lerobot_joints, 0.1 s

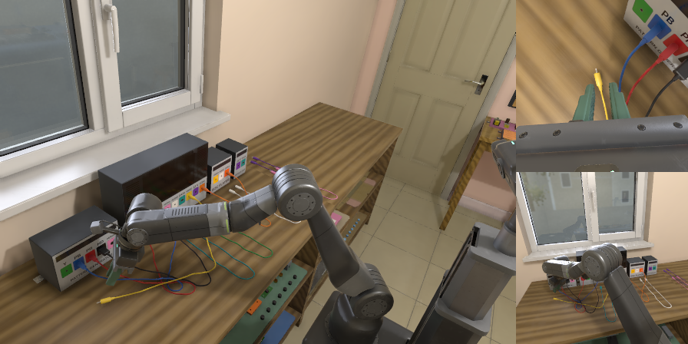R joints -41 45 55 5 56 -13, 627 425 85, 26 33 -91, 78 -62 0, 19. Torso joints 282. Base. Camera 7 811 851, 42 -74 -52, -83 -55 11
{"j1.pos": -40.7, "j2.pos": 44.6, "j3.pos": 54.9, "j4.pos": 5.3, "j5.pos": 55.9, "j6.pos": -12.9, "grip.pos": 18, "t1.pos": 282.1, "forward.pos": 0.0, "left.pos": 0.0, "turn_left.pos": 0.0}

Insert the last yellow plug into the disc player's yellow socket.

{"j1.pos": -40.1, "j2.pos": 45.8, "j3.pos": 56.5, "j4.pos": 8.7, "j5.pos": 54.1, "j6.pos": -21.2, "grip.pos": 18, "t1.pos": 282.0, "forward.pos": 0.2, "left.pos": 0.0, "turn_left.pos": 0.0}
